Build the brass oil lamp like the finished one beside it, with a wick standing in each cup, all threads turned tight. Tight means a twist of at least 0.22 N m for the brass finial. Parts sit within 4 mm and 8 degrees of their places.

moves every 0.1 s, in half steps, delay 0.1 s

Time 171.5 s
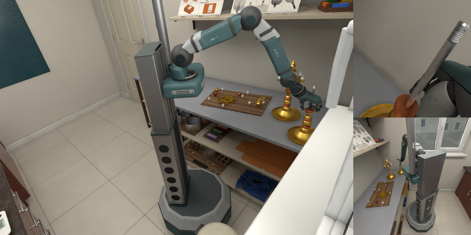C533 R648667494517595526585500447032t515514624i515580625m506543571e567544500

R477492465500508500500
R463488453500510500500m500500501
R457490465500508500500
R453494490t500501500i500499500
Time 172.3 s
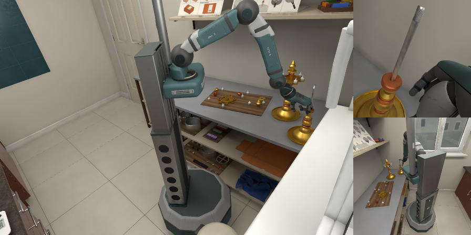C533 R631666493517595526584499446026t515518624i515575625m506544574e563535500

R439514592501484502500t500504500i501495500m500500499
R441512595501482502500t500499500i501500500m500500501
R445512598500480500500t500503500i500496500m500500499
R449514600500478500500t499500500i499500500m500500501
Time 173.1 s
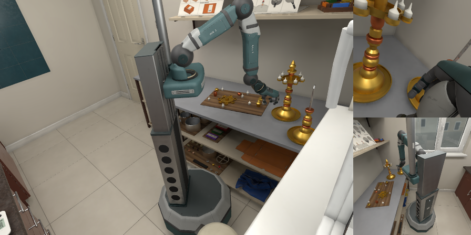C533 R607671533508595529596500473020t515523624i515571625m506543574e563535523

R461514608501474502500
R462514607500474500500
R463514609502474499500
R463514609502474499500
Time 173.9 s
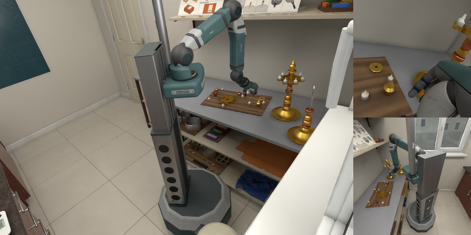C533 R590677577497595531599500512022t515521624i515573625m506543574e556541552

R462514607500474500500
R462512607501476502500
R461512606501478502500
R459512607502478499500
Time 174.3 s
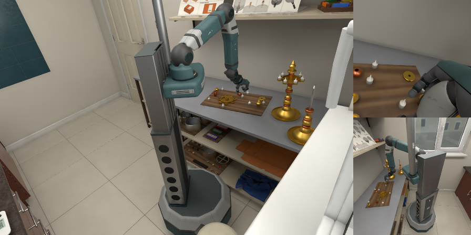C533 R582680600490595529595500531022t515521624i515573625m506543574e549545565

R461512606502478499500
R461512606500478500500
R461512606500480500500
R461514606500480500500
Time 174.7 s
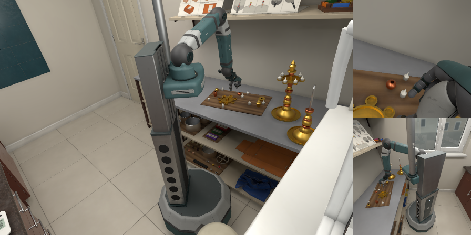C533 R573683622486595527589500546022t515521624i515573625m506543574e541550575

R461514606500482500500
R463512604503484500500
R462512603502484499500
R462512603500484500500
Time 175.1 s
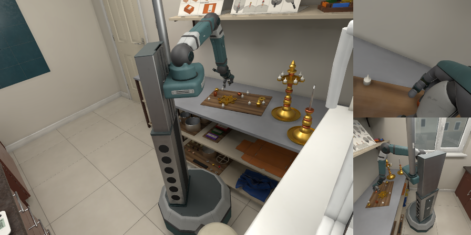C533 R565686645482595525582500557022t515521624i515573625m506543574e533557583

R464512599500486500500
R466510589502488499500
R472508570502490499500
R481506549502494499500
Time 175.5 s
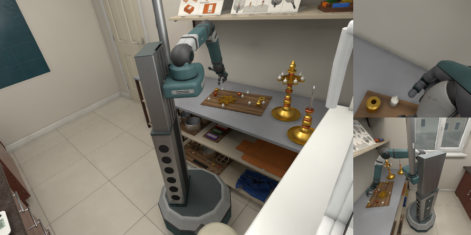C533 R557689665480595523575500566022t515521624i515573625m506543574e527566589

R490502527
hold
R498500501500500500500
hold
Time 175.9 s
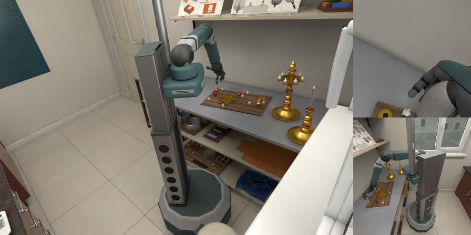C533 R555689670479595523574500567022t515521624i515573625m506543574e526569589

hold
R497506502
R492514509500498500500
R486532515500496500500
R481550519500496500500
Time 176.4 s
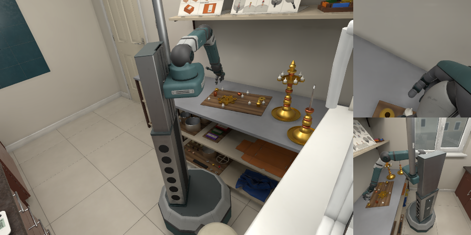C533 R554692671479595523573500568022t515521624i515573625m506543574e525573590

R485558516
R490556510502498499500
R495546504
R498534501t500501500
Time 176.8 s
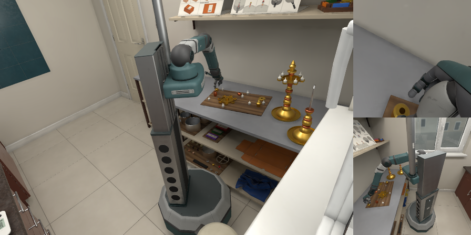C533 R551704674478595522572500570022t515521624i515573625m506543574e523586590

R500522500500500500500t500505500i500496500
hold
R500502500t500504500i500496500
Rt500504500i500496500
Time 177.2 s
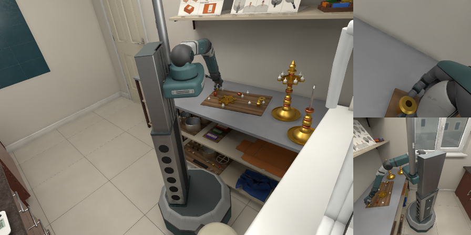C533 R551708674479595522571500570016t515525624i515570625m506543574e523589590

Ri500496500
Rt500499500i500495500
Rt500502499i500497499m500500499
Rt501507498i501494498m500500497
Rt501512497i501492497
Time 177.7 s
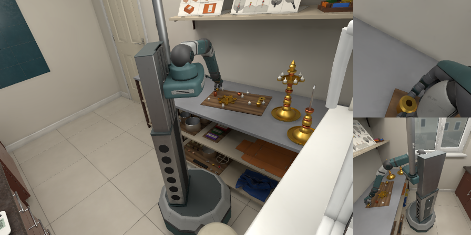C533 R551708674479595522572500570014t515526624i515566625m506543574e523589590

Rt501510498m500500497
Rm500500497
Ri501491498m500500497
Rm500500497
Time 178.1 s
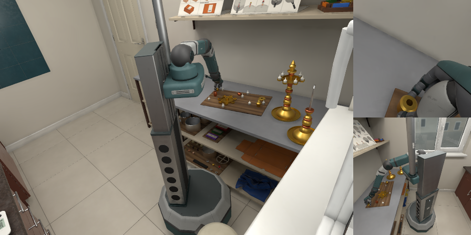C533 R551708674479595522572500570012t515528624i516566625m506544570e523589590

Rm500500497
hold
Rm500500497
R500494500
